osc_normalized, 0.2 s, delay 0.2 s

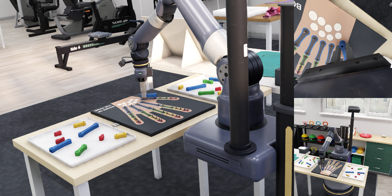R 595 -23 838, 0 0 -100, 73 -69 0, 18. Base. Camera -728 968 1375, 75 -57 -32, -63 -77 -10

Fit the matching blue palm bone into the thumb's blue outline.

[0.002, -0.004, -0.014, 0.000, 0.000, 0.000, 1.00, 0.000, 0.000, 0.000]
